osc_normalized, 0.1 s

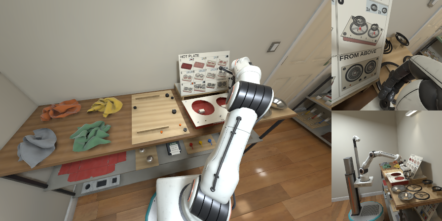R 710 -431 90, 0 1 -100, 59 -81 -1, 10, tips 7 53 173, 33 79 175, 10 88 178, -14 61 80, -31 59 72. Base. Head -5 45. Camera 24 148 621, 70 -6 -71, -9 -100 0

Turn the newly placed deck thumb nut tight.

[-0.005, 0.003, 0.002, -0.001, 0.000, -0.156, 1.00, 0.014, 0.004, -0.009, 0.000, 0.000, 0.000, 0.000, -0.008, -0.005, 0.000, 0.000, 0.000, 0.000, 0.000, 0.000, 0.000, 0.000, 0.000, 0.000, 0.000]
